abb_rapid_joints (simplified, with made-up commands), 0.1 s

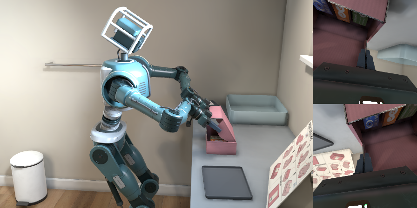R joints 72 36 -91 117 19 -82 90, 526 -100 935, 80 0 -61, 2 100 2, 2. L joints 78 35 -98 117 22 -82 97, 525 104 934, 79 3 -61, -6 100 -4, 2. Torso joints 390. Base. Camera 389 -1756 1599, -10 95 -31, 99 11 0
T_ROB_R: MoveAbsJ [72.4,35.6,-90.9,117.1,19.4,-81.8,89.6], v10, fine, tool0;
T_ROB_R: g_MoveTo 2.1;
T_ROB_L: MoveAbsJ [78.3,35.0,-97.6,117.1,21.6,-81.8,96.6], v10, fine, tool0;
T_ROB_L: g_MoveTo 2.1;
Set_torso [389.8];
Set_base [0.0,0.0,0.0];

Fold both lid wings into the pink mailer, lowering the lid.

T_ROB_R: MoveAbsJ [67.8,36.3,-96.6,118.9,2.3,-81.4,97.3], v300, fine, tool0;
T_ROB_R: g_MoveTo 0.4;
T_ROB_L: MoveAbsJ [73.3,34.0,-103.0,118.3,4.0,-85.0,103.2], v300, fine, tool0;
T_ROB_L: g_MoveTo 0.0;
